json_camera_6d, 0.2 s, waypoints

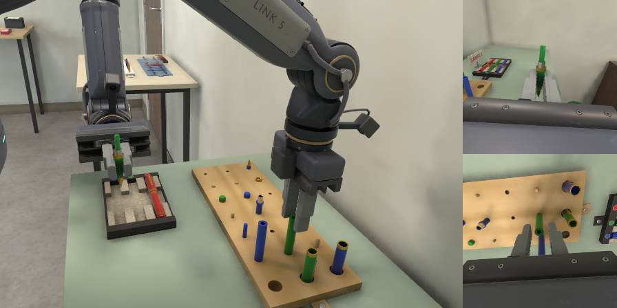R 96 94 525, -7 90 43, 35 42 -83, 26. L -158 19 494, 35 42 -83, -93 11 -34, 10. Base. Camera 374, 6 -90 -43
{"right": {"position": [0.096, 0.094, 0.525], "rotation": [0.933, -0.094, 0.347, 0.353, 0.423, -0.835], "gripper": 0.026}, "left": {"position": [-0.158, 0.019, 0.494], "rotation": [0.057, -0.900, -0.433, -0.933, 0.106, -0.343], "gripper": 0.010}, "base": [0.000, 0.000, 0.000]}

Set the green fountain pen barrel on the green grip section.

{"right": {"position": [0.095, 0.106, 0.531], "rotation": [0.934, -0.098, 0.344, 0.352, 0.421, -0.836], "gripper": 0.026}, "left": {"position": [-0.158, 0.019, 0.494], "rotation": [0.056, -0.900, -0.432, -0.933, 0.106, -0.343], "gripper": 0.000}, "base": [0.000, 0.000, 0.000]}
